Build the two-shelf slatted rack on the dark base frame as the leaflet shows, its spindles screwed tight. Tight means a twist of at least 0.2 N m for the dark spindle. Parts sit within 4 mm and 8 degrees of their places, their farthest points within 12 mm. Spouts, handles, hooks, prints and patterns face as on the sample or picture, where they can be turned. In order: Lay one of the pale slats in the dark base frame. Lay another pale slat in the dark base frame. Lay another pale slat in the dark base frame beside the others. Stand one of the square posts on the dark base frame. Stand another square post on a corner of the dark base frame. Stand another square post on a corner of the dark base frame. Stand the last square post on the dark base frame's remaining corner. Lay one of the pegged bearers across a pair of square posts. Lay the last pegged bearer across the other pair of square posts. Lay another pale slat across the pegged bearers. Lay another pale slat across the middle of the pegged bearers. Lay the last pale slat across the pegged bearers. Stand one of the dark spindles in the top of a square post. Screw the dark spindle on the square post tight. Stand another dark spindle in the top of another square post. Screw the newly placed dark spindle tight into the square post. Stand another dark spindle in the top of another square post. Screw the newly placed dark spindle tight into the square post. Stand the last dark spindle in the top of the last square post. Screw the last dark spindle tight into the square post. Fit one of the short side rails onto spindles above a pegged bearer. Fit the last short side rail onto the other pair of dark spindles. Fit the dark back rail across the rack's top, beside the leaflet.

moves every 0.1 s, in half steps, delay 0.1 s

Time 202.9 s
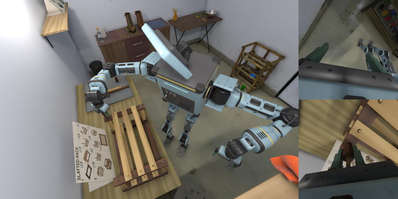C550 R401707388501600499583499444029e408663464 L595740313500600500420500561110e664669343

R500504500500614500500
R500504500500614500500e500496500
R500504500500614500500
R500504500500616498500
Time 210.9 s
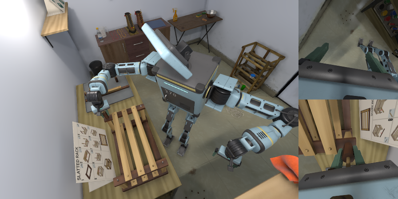C550 R401708388501600499406501465029e408664464 L594740313500600500420500561110e664669343

R500500500500612498500e500496500
R500500500500614498500
R500500500500614500500
R500500500500612500500
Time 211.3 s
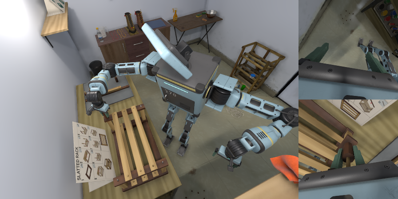C550 R400708388501600500412501547029e408664464 L595740313500600500420500561110e664669343

R500500500500612498500e500496500
R502500500500614498500
R502500500500614500500
R502500500500612500500
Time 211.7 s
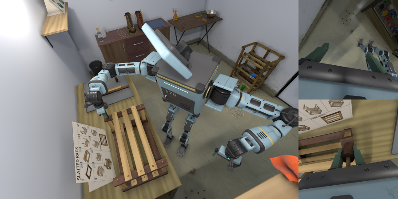C550 R400708388501600500476500597029e408664464 L594740313500600500420500561110e664669343

R500500500500614498500e500496500
R500500500500614498500
R500500500500614500500
R500500500500612500500
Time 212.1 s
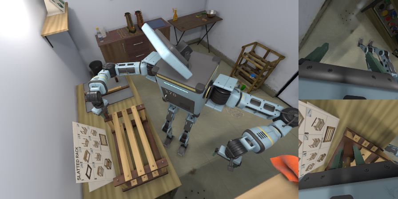C550 R400708388501600500557499582029e408664464 L595740313500600500420500561110e664669343

R500500500500612500500e500496500
R500500500500580500500
R500500500500534500500
hold
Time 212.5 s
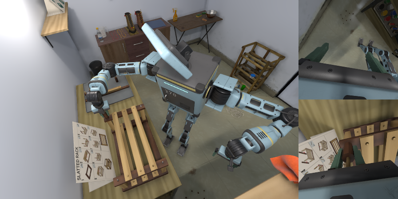C550 R400708388501600500596499530029e408663464 L595740313500600500420500561110e664669343

hold
R500500500500500500510
R500500500500500500509
hold
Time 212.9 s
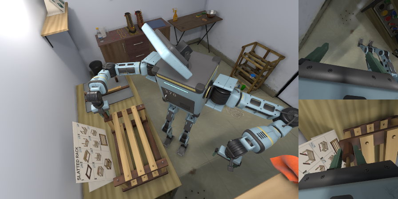C550 R400708388501600500596499528039e408663464 L595740313500600500420500561110e664669343

hold
R500500500500486500500
R500500500500444500500
R500500500500404500500
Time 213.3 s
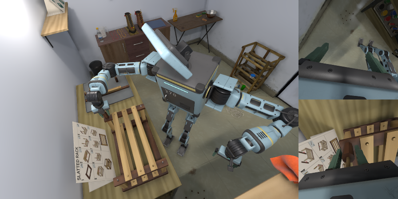C550 R400708388501600500593499538038e408663464 L595740313500600500420500561110e664669343

R500500500500390500500
R500500500500388500500e500496500
R500500500500388500500
R500498500500386500500
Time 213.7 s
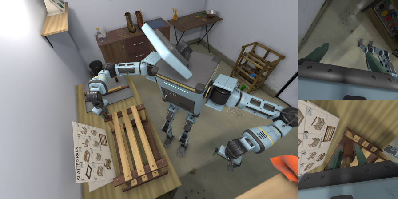C550 R400708388501600500536500593038e408664464 L595740313500600500420500561110e664669343

R500500500500386500500
R500500500500388500500e500498500
R500500500500388500500
R500500500500388500500
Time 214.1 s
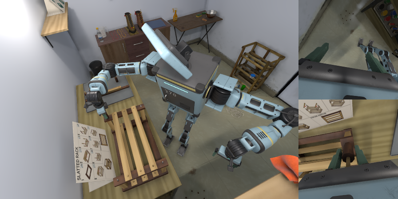C550 R400708388501600500454501589038e408664464 L595740313500600500420500561110e664669343

R500502500500386500500
R500500500500386500500e500496500
R500500500500388500500
R500498500500388500500
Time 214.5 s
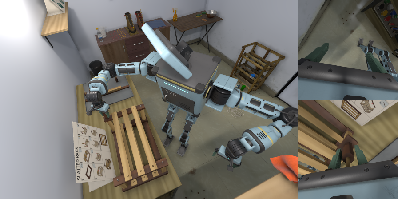C550 R400708388501600500403501525038e408664464 L594740313500600500420500561110e664669343

R500500500500386500500
R500500500500386500500e500498500
R500500500500388500500
R500500500500388500500
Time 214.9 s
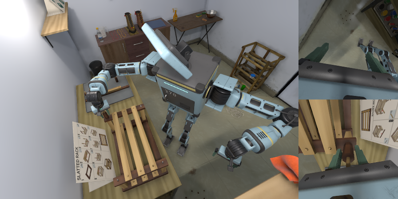C550 R401708388501600500417501444038e408664464 L595740313500600500420500561110e664669343

R500502500500386500500
R500500500498386500500e500496502
R500500500498388500500
R500498500500388500500
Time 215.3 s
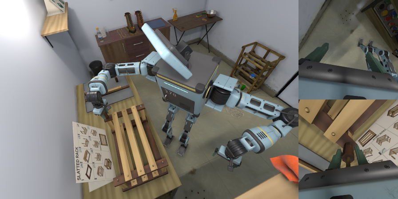C550 R400708388502600500487500401038e408664464 L595740313500600500420500561110e664669343

R500500500500386502500
R500500500500386500500e500498502
R500500500500388500500
R500500500500402500487
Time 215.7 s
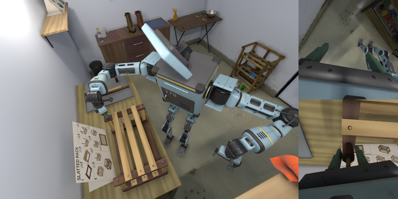C550 R400708388501600500573499432038e408664464 L595740313500600500420500561110e664669343

R500500500500444500500
R500500500500482500500
hold
R500500500498514500500
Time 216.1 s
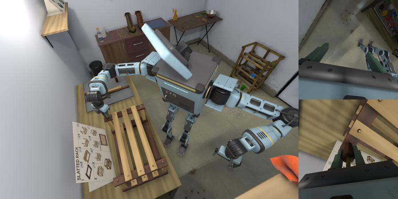C550 R401708388501600500588499453029e408665464 L595740313500600500420500561110e664669343

R500500500500556500500
R500500500500594500500e500494500
R500500500500610500500
R500500500500614500500
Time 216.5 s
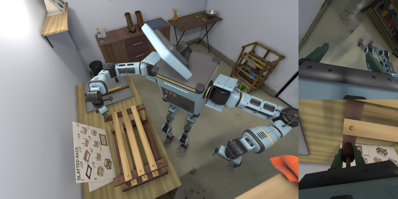C550 R401708388501600500547499412029e408664464 L595740313500600500420500561110e664669343

R500500500500614500500
R500500500500614500500e500496500
R500500500500612500500
R500500500500612500500
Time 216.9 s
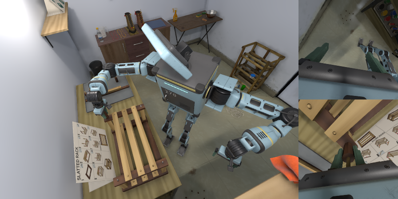C550 R401708388501600500475500403029e408664464 L595740313500600500420500561110e664669343

R500500500500614500500
R500500500500614500500e500496500
R500500500500612500500
R500500500500614498500
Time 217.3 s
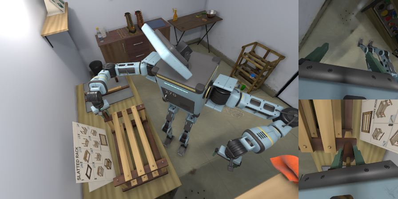C550 R401708388501600500407501464029e408664464 L594740313500600500420500561110e664669343

R500500500500614498500
R500500500500612500500e500496500
R500500500500612500500
R500500500500614498500
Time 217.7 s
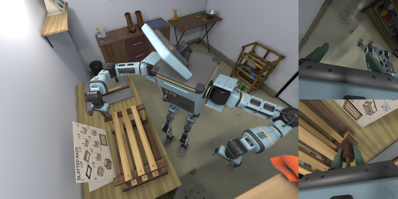C550 R400708388501600500407501536029e408664464 L594740313500600500420500561110e664669343

R502500500500614498500
R502500500500612500500e500496500
R502500500500612498500
R500500500500614498500
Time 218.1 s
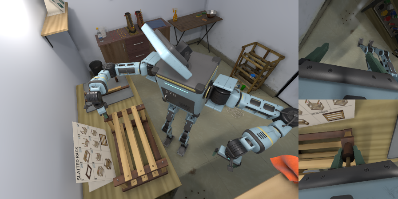C550 R400709388501600500466501594029e408664464 L594740313500600500420500561110e664669343

R500500500500614500500
R500500500500614500500e500496500
R500500500500612500500
R500500500500614500500
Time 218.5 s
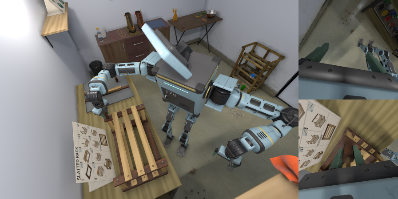C550 R400709388501600500548500588029e408664464 L595740313500600500420500561110e664669343

R500500500500614500500
R500500500500600500500e500496500
R500500500500556500500
R500500500500518500500
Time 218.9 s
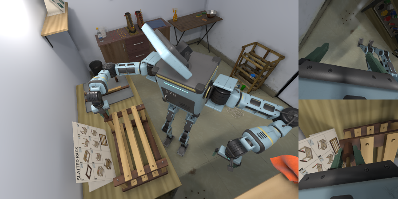C550 R401709388501600499595499532029e408664465 L595740313500600500420500561110e664669343

hold
hold
R500500500500500500510
R500500500500500500509
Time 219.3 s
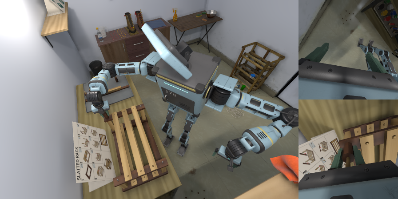C550 R401709388501600499596499529030e408664465 L595740313500600500420500561110e664669343

hold
hold
R500500500500486500500
R500500500500444500500
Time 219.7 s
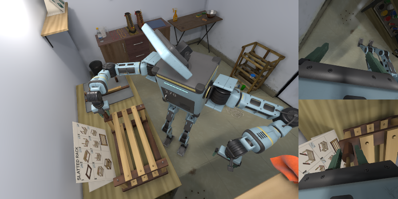C550 R401709388501600499595499530038e408664465 L595740313500600500420500561110e664669343

R500500500500404500500
R500500500500390500500
R500500500500388500500e500496498
R500500500500386500500
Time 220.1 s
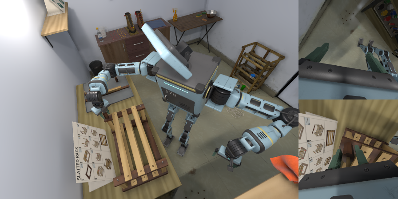C550 R401709388501600499555500584038e408664464 L595740313500600500420500561110e664669343

R500500500500386500500
R500502500500388500500
R500500500500388500500e500496500
R500500500500388500500
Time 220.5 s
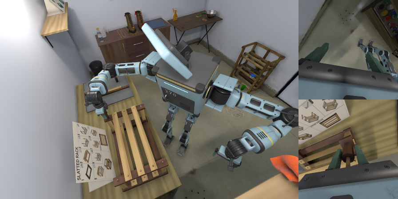C550 R401709388501600500474501597038e408664464 L595740313500600500420500561110e664669343

R500498500500388500500
R500500500500388500500
R500500500500386500500e500498500
R500500500500386500500
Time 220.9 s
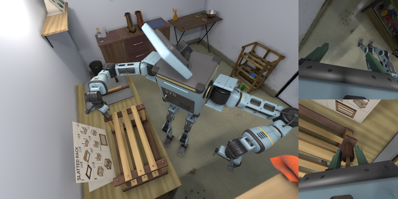C550 R401709388502600500410502545038e408664464 L595740313500600500420500561110e664669343

R500500500500388500500
R500500500500388500500
R500500500500386500500e500496500
R500500500500386500500
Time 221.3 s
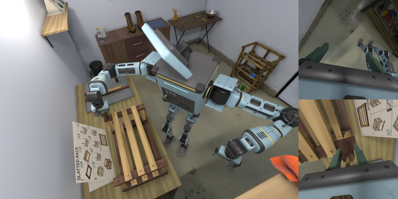C550 R401709388502600500412501452038e408664464 L595740313500600500420500561110e664669343

R500500500498388500500
R500500500498388500500
R500500500500388500500e500496500
R500500500500386502500
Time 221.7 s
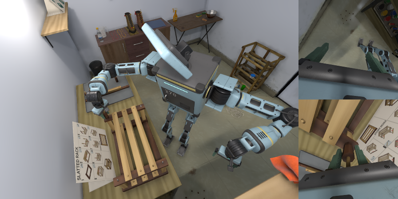C550 R400709388502600500466500406038e408665464 L595740313500600500420500561110e664669343

R500500498500386502500
R500500500500388500500
R500500500500388500500
R500500500500386500500e500496502
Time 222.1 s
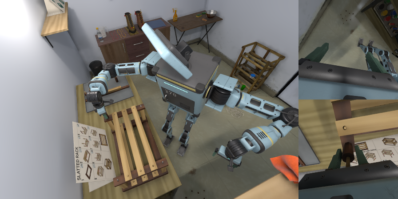C550 R401709388501600500557499418038e408665464 L595740313500600500420500561110e664669343

R500500500500400500486
R500500500500444500500
hold
hold
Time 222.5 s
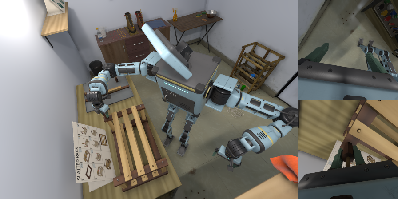C550 R401709388501600500588499453029e408664464 L595740313500600500420500561110e664669343

R500500500500512500500
R500500500500548500494
R500500500500582500500
R500500500500596500500e500496502
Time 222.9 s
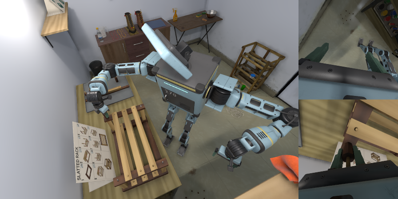C550 R401709388501600500574499433029e408664464 L595740313500600500420500561110e664669343

R500500500500598500500
R500500500500598500500
R500500500500594500500
R500500500500586500500
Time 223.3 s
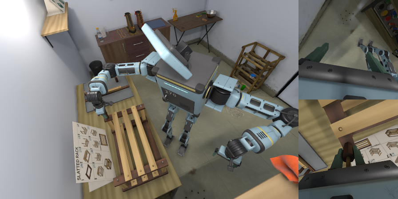C550 R401709388501600500502500400029e408665464 L595740313500600500420500561110e664670343

R500500500500578500500e500494500
R500500500500576500500
R500500500500574500500
R500500500500574500500
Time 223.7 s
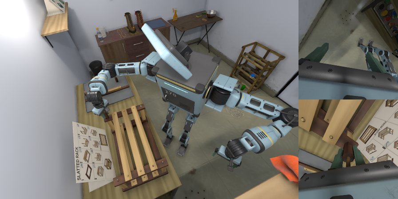C550 R401709388501600500447500415029e408664464 L595740313500600500420500561110e664670343

R500500500500574500500
R500500500500574500500
R500500500500576500500e500496500
R500500500500576500500
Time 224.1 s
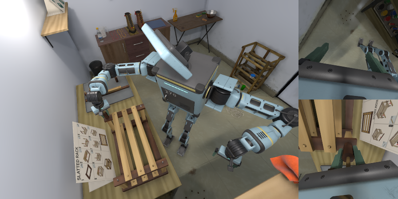C550 R401709388501600500414501449029e408665464 L595740313500600500420500561110e664670343

R500500500500574498500
R500500500500574498500
R500500500500574500500
R500500500500574500500e500494500
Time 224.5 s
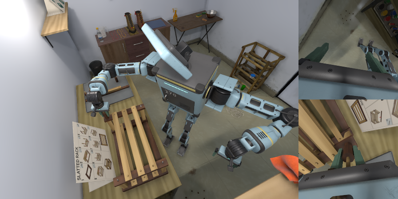C550 R401709388501600500400501503029e408664464 L595740313500600500420500561110e664670343

R500500500500574500500
R500500500500576500500
R500500500500576500500
R500500500500574500500
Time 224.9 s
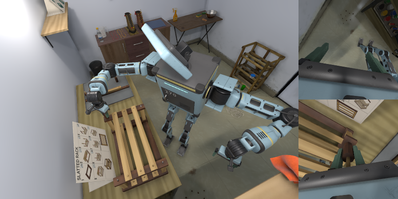C550 R401709388501600500421501562029e408664464 L595740313500600500420500561110e664670343

R500500500500574500500
R500500500500574500500e500494500
R500500500500574500500
R500500500500576500500
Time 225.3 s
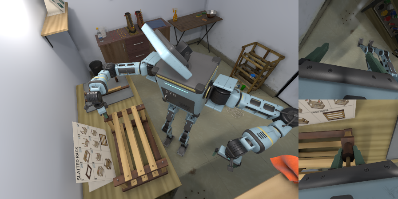C550 R401709388501600500459501591029e408664464 L595740313500600500420500561110e664670343

R500500500500574500500
R500500500500574500500
R500500500500566500500
R500500500500538500500
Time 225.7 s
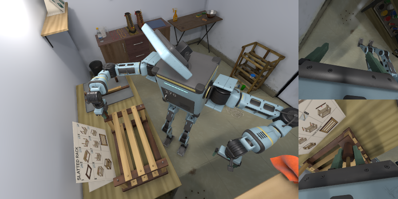C550 R401709388501600500519500598029e408664464 L595740313500600500420500561110e664670343

hold
hold
R500500500500530500500e500494500
R500500500500562500500
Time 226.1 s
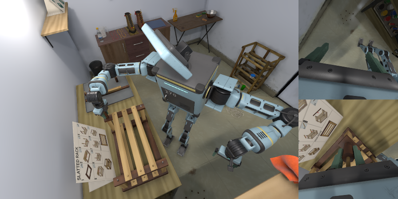C550 R401709388501600500532500595029e408664464 L595740313500600500420500561110e664670343

R500500500500574500500
R500500500500574500500
R500500500500574500500
R500500500500572500500e500494500
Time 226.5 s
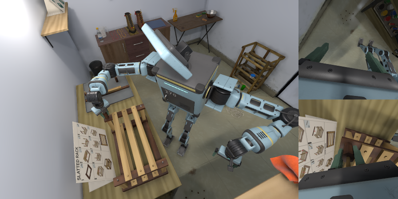C550 R401709388501600500573499568029e408664464 L595740313500600500420500561110e664670343

R500500500500566500500
R500500500500554500500
R500500500500532500500
hold
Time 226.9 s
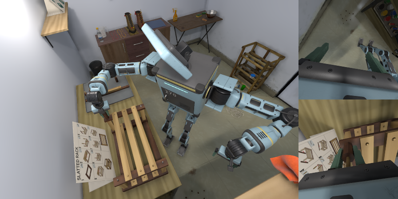C550 R401709388501600500596499529029e408664464 L595740313500600500420500561110e664670343

hold
R500500500500500500510
hold
hold
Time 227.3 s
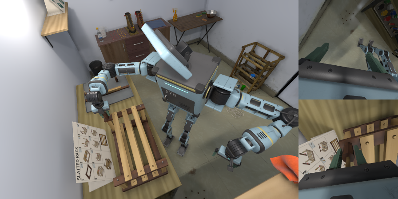C550 R401709388501600500596499528039e408664464 L595740313500600500420500561110e664670343

hold
R500500500500492500500
R500500500500450500500
R500500500500408500500
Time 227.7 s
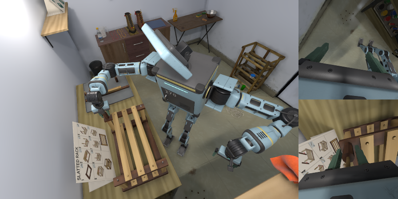C550 R401709388501600500590499543039e408664464 L595740313500600500420500561110e664670343

R500500500500388500500e500498500
R500500500500384500500
R500500500500384500500
R500502500500384500500
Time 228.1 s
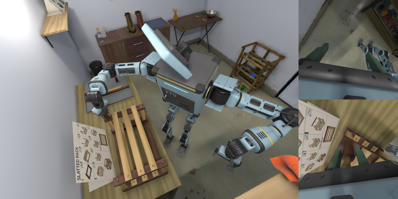C550 R401709388501600500537500593039e408664464 L595740313500600500420500561110e664670343

R500500500500384500500e500496500
R500500500500382500500
R500500500500382500500
R500500502500384500500
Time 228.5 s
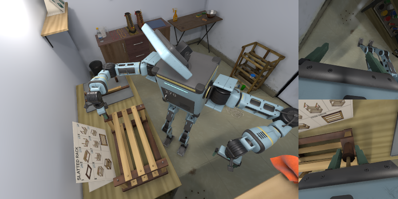C550 R401709388501600500453501588039e408664464 L595740313500600500420500561110e664669343

R500500500500384500500e500496500
R500500500500384500500
R500500500500382500500
R500500500500382500500
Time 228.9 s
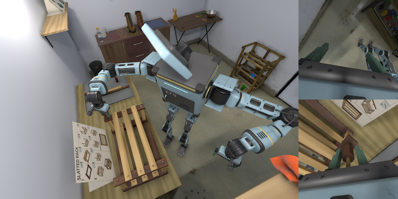C550 R401709388501600500402501521039e408664464 L595740313500600500420500561110e664669343

R500500500500384500500e500496500
R500500500500384500500
R500500500500384500500
R500500500500390500485
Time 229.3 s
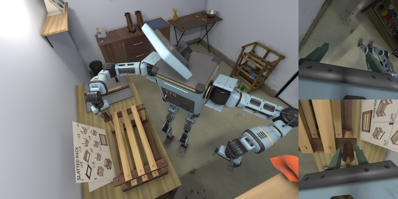C550 R401709388502600500421501439039e408664464 L595740313500600500420500561110e664669343

R500500500500432500500
R500500500500476500500
hold
R500500500500504500500
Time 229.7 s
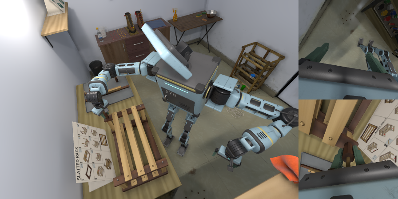C550 R401709388502600500453501412029e408665464 L595740313500600500420500561110e664669343

R500500500500532500494
R500500500500560500500e500494500
R500500500500572500500
R500500500500574500500
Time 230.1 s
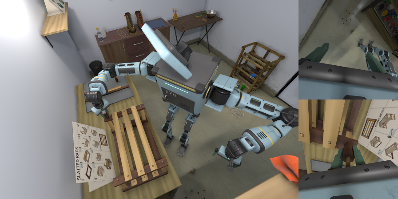C550 R401709388502600500429501430029e408664464 L595740313500600500420500561110e664669343

R500500500500574500500
R500500500500574500500
R500500500500574500500
R500500500500576500500e500494500
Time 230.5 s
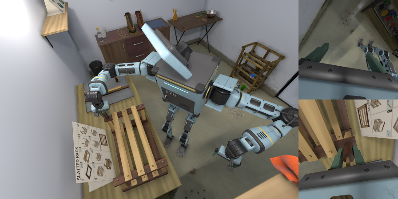C550 R401709388502600500403501478029e408665464 L595740313500600500420500561110e664669343

R500500500502576500500
R500500500502574500500
R500500500502574500500
R500500500502574500500
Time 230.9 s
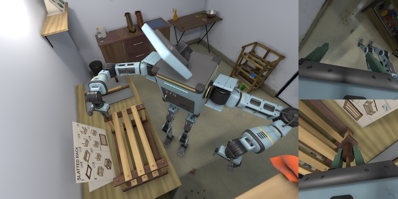C550 R401709388501600500406501533029e408664464 L595740313500600500420500561110e664669343

R500500500500574500500
R500500500500574500500e500494500
R500500500500574500500
R500500500500576498500
